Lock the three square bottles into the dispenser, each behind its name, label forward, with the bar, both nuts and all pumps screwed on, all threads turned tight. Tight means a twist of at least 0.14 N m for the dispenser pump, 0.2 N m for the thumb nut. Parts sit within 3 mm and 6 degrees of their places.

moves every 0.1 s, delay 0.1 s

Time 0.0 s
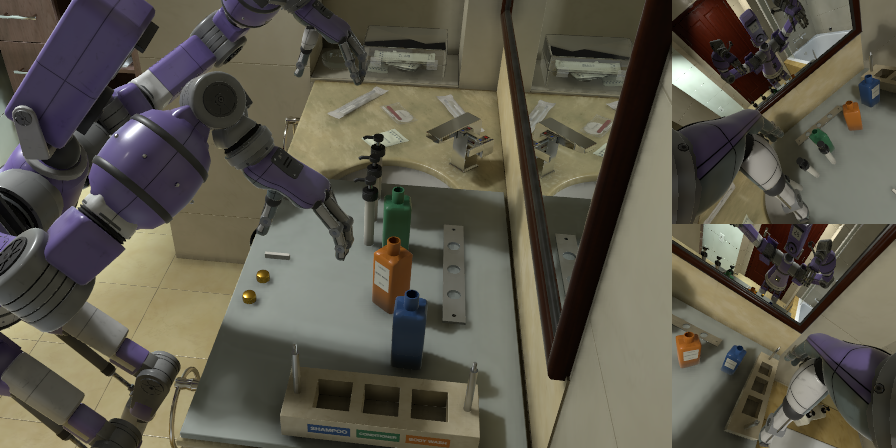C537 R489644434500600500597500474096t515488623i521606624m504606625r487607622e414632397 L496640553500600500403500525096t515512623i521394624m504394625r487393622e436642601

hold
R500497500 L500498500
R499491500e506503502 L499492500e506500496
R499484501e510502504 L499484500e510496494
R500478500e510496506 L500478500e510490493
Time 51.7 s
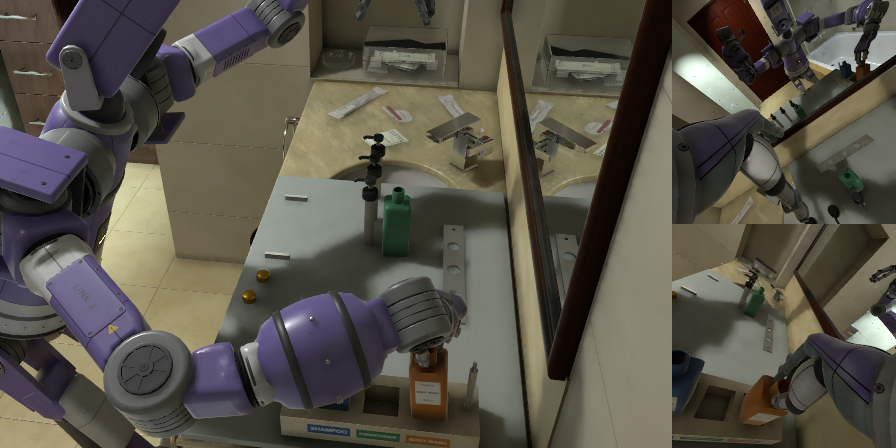C537 R533681416505600508543490590015t515527625i523558626m506558625r490543556e453646372 L524609546500600500401500514096t515512623i521394624m504394625r487393622e469621578

R504503503499500502500
R504504503499500502500
R503504503498500502500
R503503503498500502500
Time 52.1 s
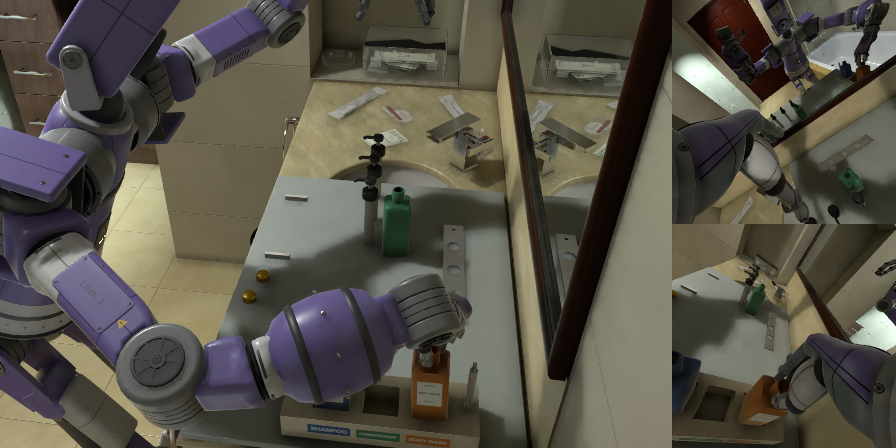C537 R534683417502600506543493590015t515528625i523558626m506558625r490543556e455646374 L524609546500600500401500514096t515512623i521394624m504394625r487393622e469621578

R503503502498500502500
R503504501
R502504501
R501505501500501501500
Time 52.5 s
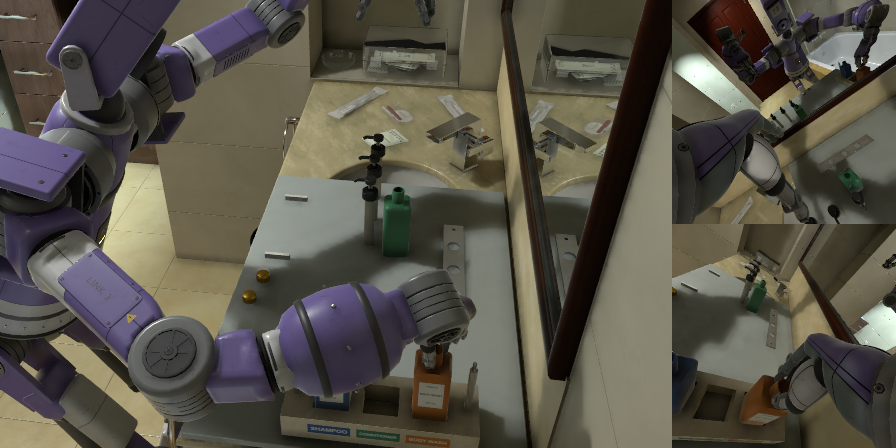C537 R535684418500600504543496590015t515528625i523558626m506558625r490543556e457646376 L524609546500600500401500514096t515512623i521394624m504394625r487393622e469621578

R501505501
R501504501
R501504501499499500500
R501504501
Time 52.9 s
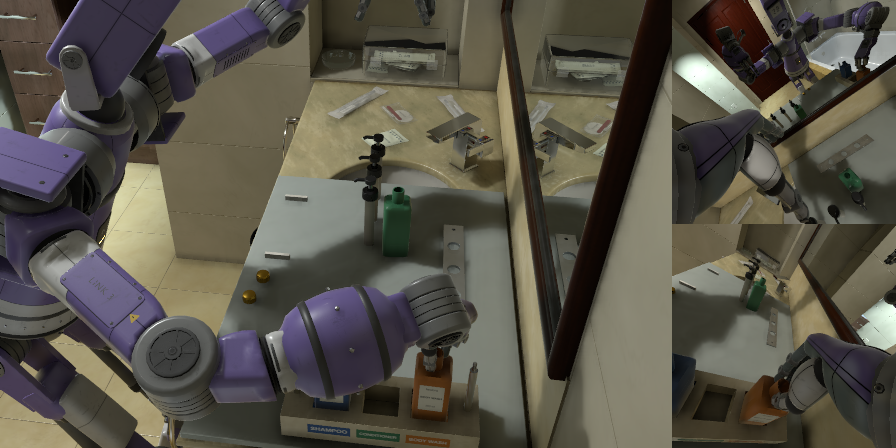C537 R536686418499600504544497590015t515528625i523558626m506558625r490543556e458647377 L524609546500600500401500514096t515512623i521394624m504394625r487393622e469621578

R501503501500500501500
hold
hold
hold
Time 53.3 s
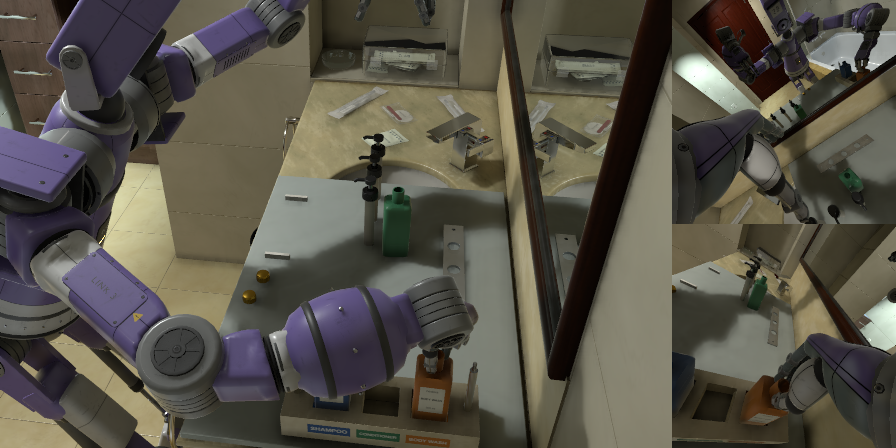C537 R536687418498600504543498590015t515528625i523558626m506558625r490543556e458647378 L524609546500600500401500514096t515512623i521394624m504394625r487393622e469621578

hold
Rt502518494i498486494 Li501500500r500508501
Li502500500m501500500r500538496
Lm502500500r502563471
Li502500500r502554450
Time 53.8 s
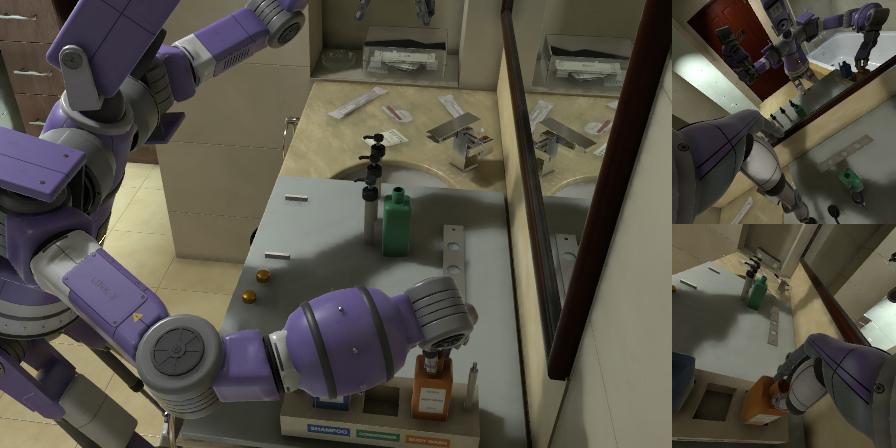C537 R536687418498600504543498590015t514527624i525556626m506558625r490543556e458647377 L524609546500600500401500514096t515512623i523395624m505394625r487432616e469621578

Lr503529453
Lr501505472
hold
Lr500499496
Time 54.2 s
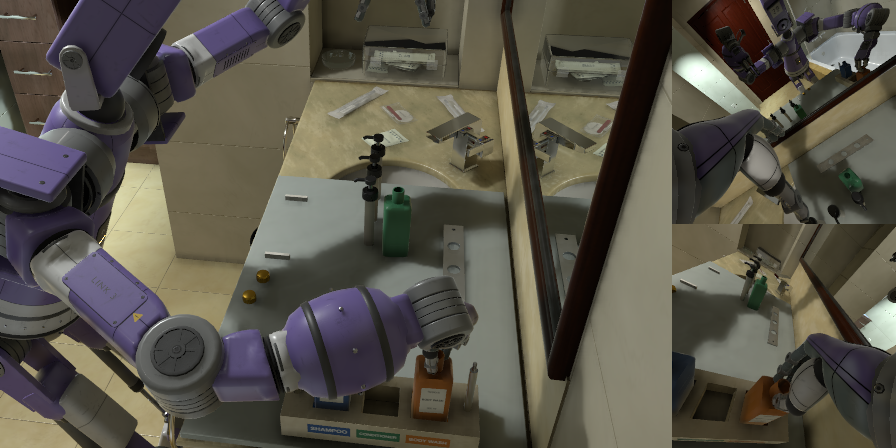C537 R536687418498600504543498590015t514527624i525556626m506558625r490543556e458647377 L524609546500600500401500514096t515512623i524395624m506394625r490460568e469621578

Lr500500498e496498503
Re500500500 Le490491508
Le485488511
Rt504519495i496487495 Le485486510
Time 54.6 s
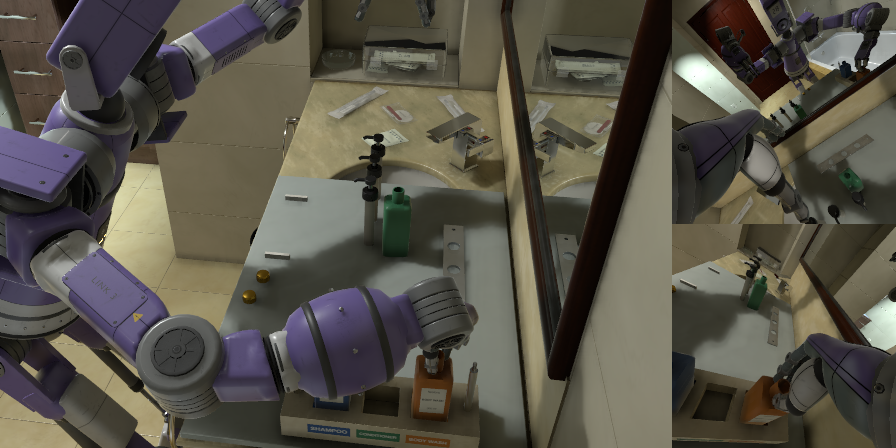C537 R536687418498600504543498590015t514527624i525556626m506558625r490543556e458647377 L524609545500600500401500514096t515512623i524395624m506394625r490460566e466618581

Le485486509
L500500500e485486508
Le487487506
Rt504519495i497486494m501496499 Le488488505
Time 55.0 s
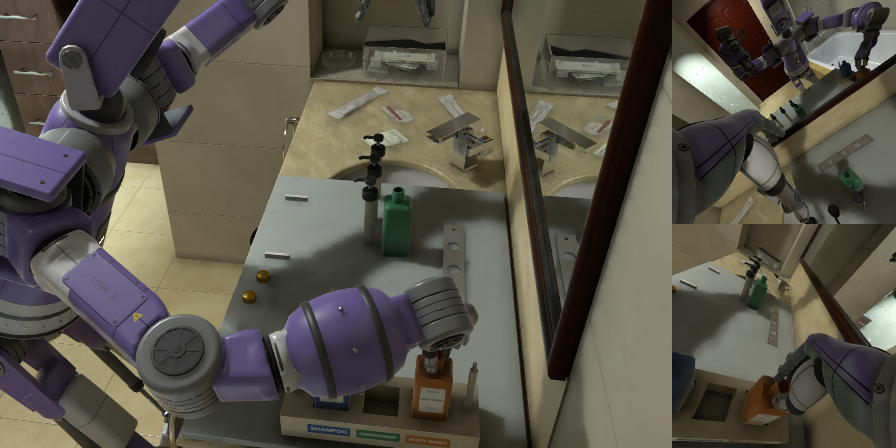C537 R536687418498600504543498590015t514527624i524557626m506558625r490543556e458647378 L524609546500600500401500514096t515512623i524395624m506394625r490460566e460612584

Le487488505
Le487486504
Le488487503
Le489488502
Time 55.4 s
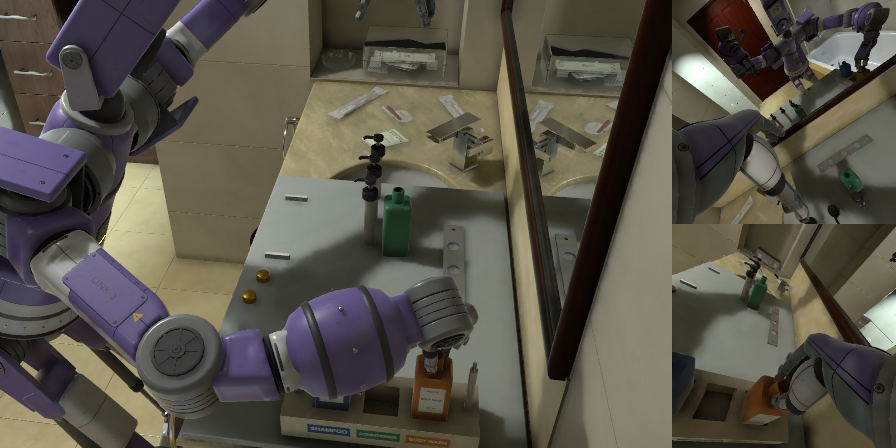C537 R536687418498600504543498590015t515527624i524557626m507559626r490543556e458647377 L524609546500600500401500514096t515512623i524395624m506394625r490460566e454607586

Le489488502
Le487487502
hold
hold
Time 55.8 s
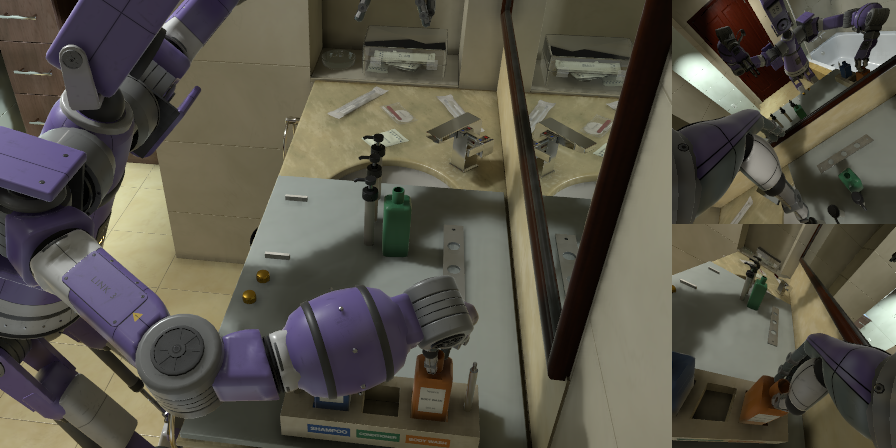C537 R536687418498600504543498590015t515527625i524557626m507559626r490543556e458647377 L524609546500600500401500514096t515512623i524395624m506394625r490460566e450602586

hold
Rt503516496i498488495 L501510497500495500500t500498500i500504501m500502500
Rt501507498i499495498m500498499 L502520495500489500500t500493501i500510501m500507500
Rt500499500i500501500m500501500 L503527493500484500500t500489501i500514501m500512500e506513502
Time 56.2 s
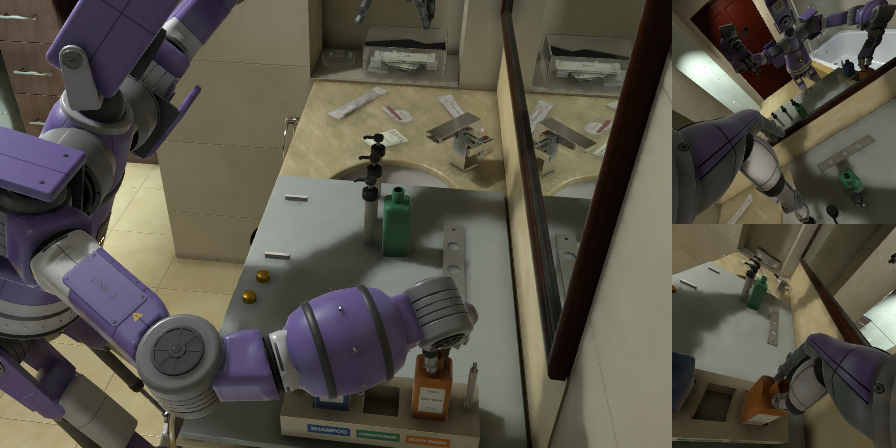C537 R536687418498600504543498590016t515527625i524557626m507559626r490543556e458647377 L525613544500600500400500507096t515510623i524399625m506396625r490460566e450603587

R500498500t500499500 L503530492500482500500t500485501i500512500m500512500e507512501
R500490500t500498500i499502500m500502500 L503532492500482500500t500488500i500511500m500512500e505507500
R499480499t500498500i499502500m500503500 L502532492500482500500t500488500i500504500m500512500e505502498
R494470495t500496500i500505500m500505500 L502532492500482500500t500494500i500504500m500505500
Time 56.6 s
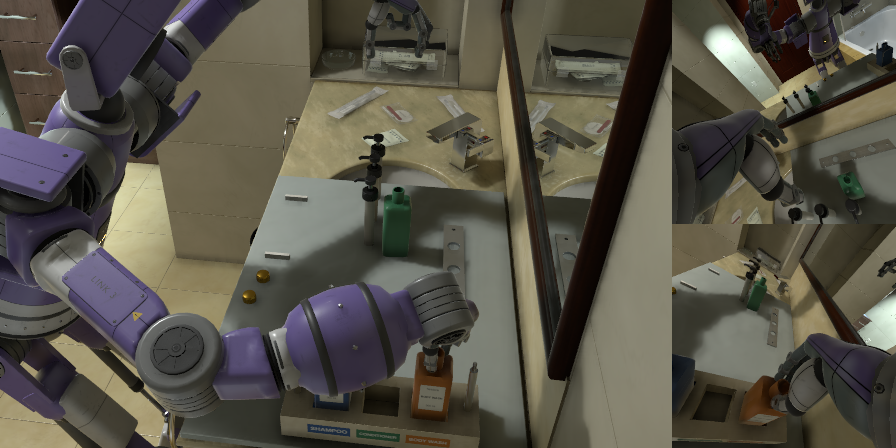C537 R536683418498600504543498590021t514524625i523560626m507561626r490543556e458645377 L526627541500600500402500480066t515494624i524414626m506412625r490460566e453607587

R489464490t500492500i500513500m500511500r500498505 L502532492500482500500t500495500i500504500m500505500
R483463483499501500500t501488500i500517500m500515500r500499505 L503532491500482500500t500497500i500502500m500501500
R479464478i500515500m500514500r500499505e482482480 L503531491500482500500t500489499i500505499m500505499r500500498
R475465475499501500500t500495499i500508499r500499505 L502532491500481500500t500498500i500501500m500501500r500499500
